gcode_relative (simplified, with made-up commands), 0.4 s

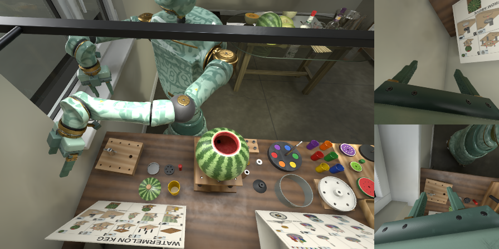R 460 -96 341, 1 -2 -100, -86 50 -2, 50. L 734 97 367, 70 -6 -71, 10 100 1, 92. Base. Camera 612 531 877, -42 -37 -83, -67 74 1

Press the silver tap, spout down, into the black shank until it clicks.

T2 G91 G1 X-17.0 Y-14.2 Z-31.5 A1.9 B3.3 C-6.5 S51.7
